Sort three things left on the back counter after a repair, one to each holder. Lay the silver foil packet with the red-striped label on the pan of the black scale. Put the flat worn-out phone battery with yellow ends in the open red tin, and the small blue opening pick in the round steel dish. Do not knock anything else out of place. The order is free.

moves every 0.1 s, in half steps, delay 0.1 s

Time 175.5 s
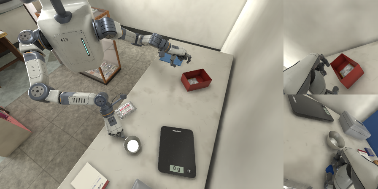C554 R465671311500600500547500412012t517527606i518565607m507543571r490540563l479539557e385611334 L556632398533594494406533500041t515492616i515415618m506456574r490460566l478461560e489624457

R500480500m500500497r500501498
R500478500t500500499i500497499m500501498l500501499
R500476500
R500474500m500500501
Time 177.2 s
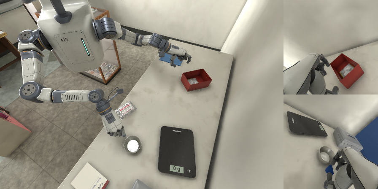C554 R471656304513598488555482418012t517527607i518564608m507544568r490541560l479541554e382606330 L556632398533594494406533500041t515492616i515415618m506456574r490460566l478461560e489624457

R542494454484480488500
R548502448488478493500
R549510447491480498500t500502499i501496499
R544516453493482502500t500503499m500500499r499501500
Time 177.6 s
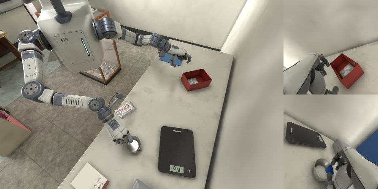C554 R481655294525594478564467430012t517527607i518564608m507544568r490541560l479541554e386605331 L556632398533594494406533500041t515492616i515415618m506456574r490460566l478461560e489624457

R531514468496486502500i501495498
R515510483497490500500r500501499
R505506494t500502499i501496498
hold
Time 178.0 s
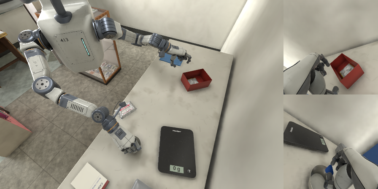C554 R487658287526594478571466439012t517527607i518564608m507544567r490541560l479541554e395603335 L556632398533594495406533500041t515492616i515415618m506456574r490460566l478461560e489624457

R500502500r500500501
Rm500500501
hold
R503506500
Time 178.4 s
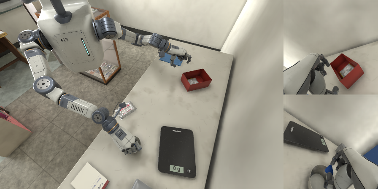C554 R487658287527594478572466439012t517527607i518564608m507544568r490542560l479541554e396603335 L556632398533594494406533500041t515492616i515415618m506456574r490460566l478461560e489624457

R504514501
R503522502499500502500
R502526501
R502522501
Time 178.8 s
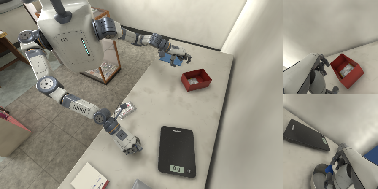C554 R488661287526594478572466439012t517527607i518564608m507544568r490542560l479541554e398605336 L556632398533594494406533500041t515492616i515415618m506456574r490460566l478461560e489624457

R502514501
R500506500
hold
hold
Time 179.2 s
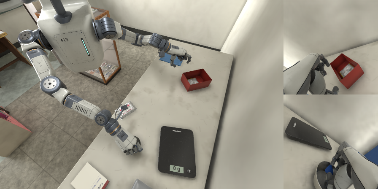C554 R488664287526594478572466439012t517527607i518564608m507544568r490542560l479541554e399606338 L556632398533594494406533500041t515492616i515415618m506456574r490460566l478461560e489624457

Lt500500501i501499501m500500501
Lt500504504i502494505m499499512
Lt501511507i504487507m499487534
Lt498516506i505484505m499456546
Lt497515502i506488501m501443535
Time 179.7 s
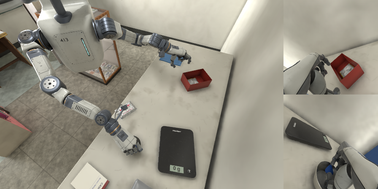C554 R488664287526594478572466439012t517527607i518564608m507544568r490542560l479541554e399606338 L556632398533594494406533500051t516497621i517406623m505455591r490460566l478461560e489624457

Lt502508500i505495499m501459513
Lt501504499i503498500m501477501
hold
hold
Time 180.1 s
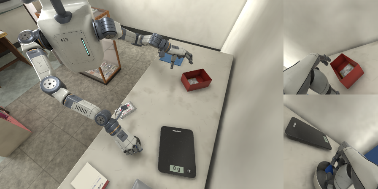C554 R488664287526594478572466439012t517527607i518564608m507544568r490542560l479541554e399606338 L556632398533594494406533500096t516511623i523394624m506399625r490460566l478461560e489624457

hold
Rt500501499i500498499 Lt500497501i500504501m500503500
Ri500499500
Rt500498500i500502500 Lt500497501
Rt500496500i500504500
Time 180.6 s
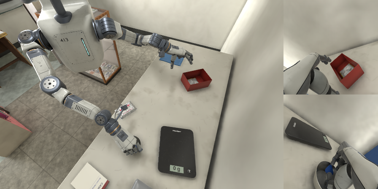C554 R488664287526594478572466439012t517527607i518564608m507544568r490542560l479541554e399606338 L556632398533594494406533500096t515510624i524397625m506396625r490460566l478461560e489624457

Rt499495500i499506500m500500501l500500501
Rt499497500m500500503r500500502
Rm500500504l500500502
Rm500500504r500500502
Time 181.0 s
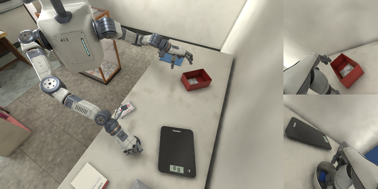C554 R488664287526594478572466439019t517523607i517570608m506544570r490542561l479541555e399606338 L556632398533594494406533500096t515509624i524398625m506397625r490460566l478461560e489624457

Rt500501500r500500502l500500502
hold
Rr500500502
Rl500499501
R500498500m500500501r500499501
R500488500t500500499r500499501
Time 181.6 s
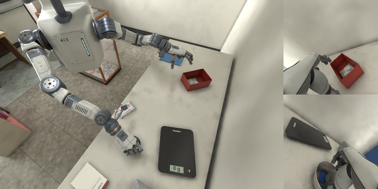C554 R488664287526594478572466439019t517523607i517571608m506544573r490541564l478540558e399606338 L556632398533594494406533500096t515509624i524398625m506397625r490460566l478461560e489624457

R496472499l501500501
R483458503r500499501e460492473
R464452506l500500501e436494465
R437456508499502502500l500499501
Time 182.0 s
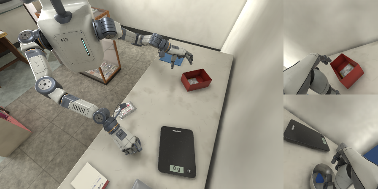C554 R487659287526594477572466439019t517523606i517571608m506544574r490540565l479540559e395605335 L556632398533594494406533500096t515509624i524398625m506397625r490460566l478461560e489624457

R414462512498502503500
R403466513498502503500
R399470515498502503500
R399474515498502503500
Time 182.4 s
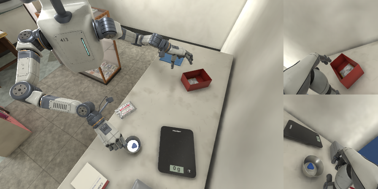C554 R470649289524594475571465439019t517523606i517571608m506544574r490540566l479539560e373603327 L556632398533594494406533500096t515509624i524398625m506397625r490460566l478461560e489624457

R398472514498502503500e396494503
R398472514499502504500
R398474514499502504500
R403474513499500504500
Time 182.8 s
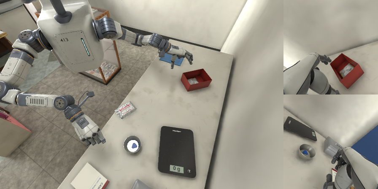C554 R447643292522594472571465438019t517523606i517571608m506544574r490540566l479539560e351601327 L556632398533594494406533500096t515509624i524398625m506397625r490460566l478461560e489624457

R413476513499500504500
R436482510
R464492506500502503500
R484498501
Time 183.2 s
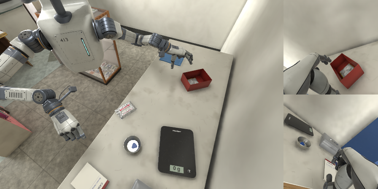C554 R429637295520593471571465439019t517523606i517571608m506544574r490540566l479539560e334596332 L556632398533594494406533500096t515509624i524398625m506397625r490460566l478461560e489624457

hold
hold
hold
L500500497
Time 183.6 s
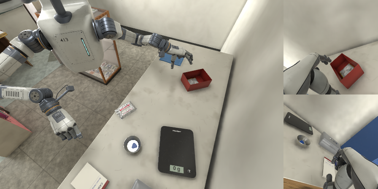C554 R427637295519594471571466438019t517523606i517571608m506544574r490540566l479539560e332595333 L556632398533594494406533500096t515509624i524398625m506397625r490460566l478461560e489624457

L496504492499502502500
R499500502 L490510480498504503500
L484518468497506508500e503512485
L478522456496508509500e505516476
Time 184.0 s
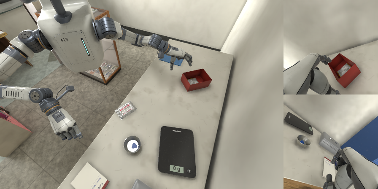C554 R427637295519594471571466438019t517523606i517571608m506544574r490540566l479539560e332595333 L555634395531595493405531501096t515509624i524398625m506397625r490460566l478461560e489624456

L469524445494512511500e506518472
L461526432493514512500e508520469
L454526424492516514500e508520462
L446524415492518514500e510520456
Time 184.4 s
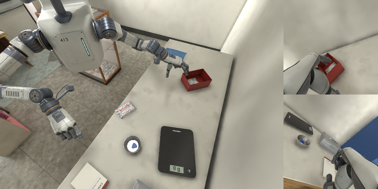C554 R427637295519594471571466438019t517523606i517571608m506544574r490540566l479539560e332595333 L545640380520597485403522510096t515509624i524398625m506397625r490460566l478461560e491629448

L436520408492522514500e511520451
L430514403493524512500e512520447
L422508403493526512500e513516442
L416500406493528510500
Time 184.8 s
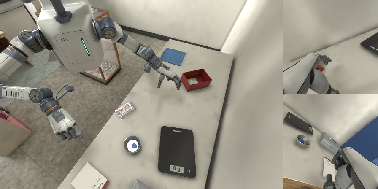C554 R427637295519594471571466438019t517523606i517571608m506544574r490540566l479539560e332595333 L532643361510597479404515524096t515509624i524398625m506397625r490460566l478461560e493632439

L412494410494528508500
L408490415495530506500
L408486422496530505500e515500436
L411484432498528503500e517492440
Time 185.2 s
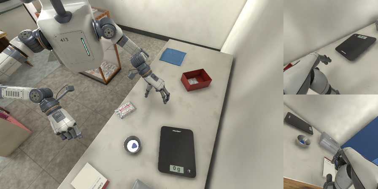C554 R427637295519594471571466438019t517523606i517571608m506544574r490540566l479539560e332595333 L512642342500597475411511544096t515509624i524398625m506397625r490460566l478461560e496634425

L414482442498528499500e514490441
L417482451500528497500e512488444
L422482460501526496500e512484447
L431482469500522493500e510482453
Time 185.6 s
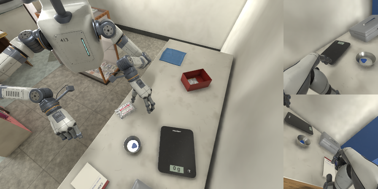C554 R427637295519594471571466438019t517523606i517571608m506544574r490540566l479539560e332595333 L493638330497597475422513561096t515509624i524398625m506397625r490460566l478461560e499632412

L441484476502520491500e509480457
L449488482502520491500e508480462
L457490488502516491500e509480467
L464492491502514491500e507482470
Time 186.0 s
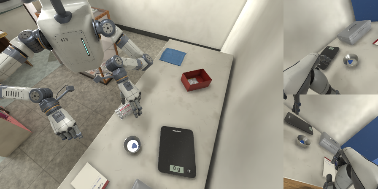C554 R427637295519594471571466438019t517523606i517571608m506544574r490540566l479539560e332595333 L481635326500597477433517572096t515509624i524398625m506397625r490460566l478461560e501628402

L473494493502512491500e505484476
L478496496502508494500e504486481
L484496498501506496500e504488488
L491498498e502492494
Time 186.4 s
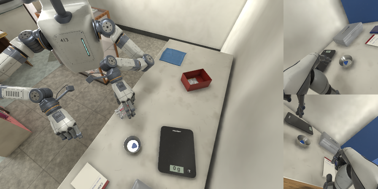C554 R427637295519594471571466438019t517523606i517571608m506544574r490540566l479539560e332595333 L475634325505597478439520577096t515509624i524398625m506397625r490460566l478461560e502624396

hold
hold
L499502502501500498500
L496510512505500496500
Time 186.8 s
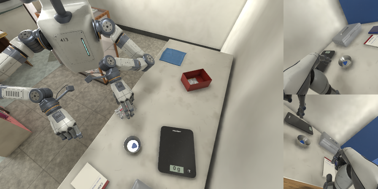C554 R427637295519594471571466438019t517523606i517571608m506544574r490540566l479539560e332595333 L475634324505597478440521577096t515509624i524398625m506397625r490460566l478461560e503623395

L492520524508500493500
L488536541514498488500
L482546551521500485500e496504499
L479540542519502487500e523460479
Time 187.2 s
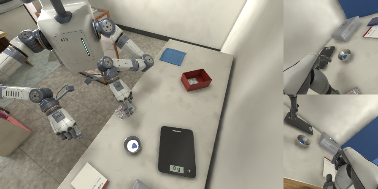C554 R427637295519594471571466438019t517523606i517571608m506544574r490540566l479539560e332595333 L473639332512598486441518579096t515509624i524398625m506397625r490460566l478461560e502625396

L485530527517500490500e541420461
L495526521516498492500e532416457
L496526522516498492500e520428460
L495534521519498491500e501448458
